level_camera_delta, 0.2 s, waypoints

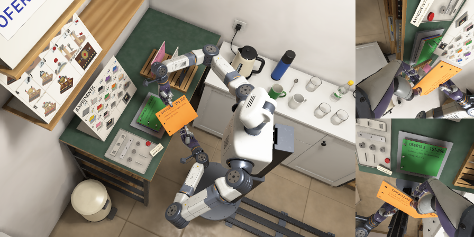R 103 1474 836, 58 39 -72, -24 92 31, 0, tips 14 40 124, 23 53 125, 6 54 124, -10 43 56, -22 42 51. L 185 1531 725, -29 -36 89, 23 -92 -30, 24, tips 15 -25 125, 24 -63 126, 6 -65 126, -10 -40 66, -22 -39 60. Camera 1703, 9 89 45, 100 -10 0

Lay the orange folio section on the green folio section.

R500499500500500500500t505539476i496477488m498480488r500500500l500500500 L496494516500500500483t500492500i500510500m500509500r500500500l500500500
